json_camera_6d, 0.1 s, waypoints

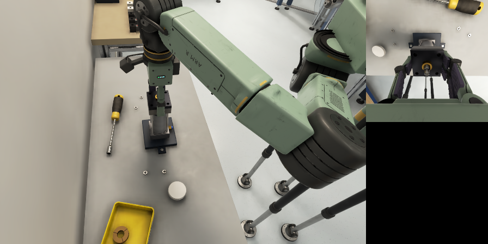R -66 -56 594, -8 62 78, -20 -78 60, 59. Base. Camera 584, 8 -62 -78
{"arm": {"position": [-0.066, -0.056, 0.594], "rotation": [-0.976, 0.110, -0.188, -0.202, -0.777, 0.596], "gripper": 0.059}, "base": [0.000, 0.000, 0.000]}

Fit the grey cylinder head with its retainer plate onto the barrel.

{"arm": {"position": [-0.066, -0.054, 0.597], "rotation": [-0.977, 0.104, -0.186, -0.196, -0.778, 0.597], "gripper": 0.052}, "base": [0.000, 0.000, 0.000]}
